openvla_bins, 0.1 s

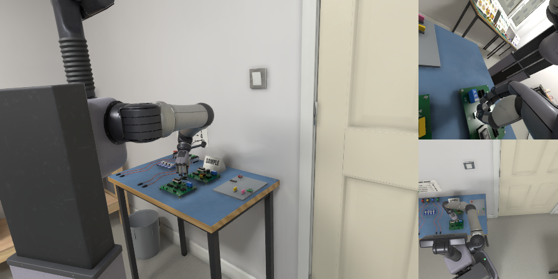R -107 165 1144, 7 97 22, -23 23 -94, 11, tips 12 26 104, 20 49 105, 5 50 106, -9 35 51. Base. Camera 495, -7 -97 -25

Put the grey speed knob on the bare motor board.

128 128 128 128 128 128 0 128 128 128 128 128 128 128 128 128 128 128 128 128 128 128
